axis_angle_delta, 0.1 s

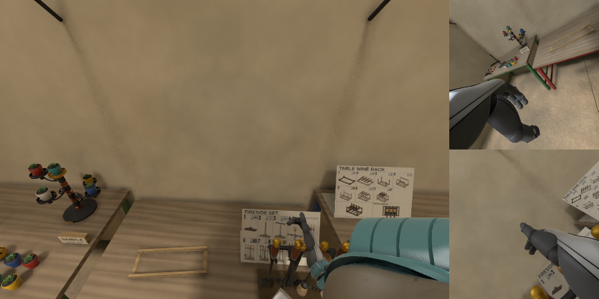R 245 -472 1125, 96 27 0, 27 -96 0, 0, tips 65 95 80, 23 80 105, 5 85 111. L 95 419 983, 0 0 -100, -100 0 0, 49, tips 15 -15 124, 21 -79 126, 4 -79 125. Base. Head -41 33. Camera 80 -58 1705, 64 -55 -54, -65 -76 0

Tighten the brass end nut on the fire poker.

right position: -0.5 0.0 -2.4; rotation: 0.00 0.00 1.00 4.0; thumb: 0.0 0.0 0.1; index: 0.0 0.0 0.0; middle: 0.0 0.0 0.0
left position: 0.0 0.0 0.0; thumb: 0.0 0.1 0.0; index: 0.0 0.0 0.0; middle: 0.0 0.0 0.0
base: 0.0 0.0 0.0
head: 0.1 0.0
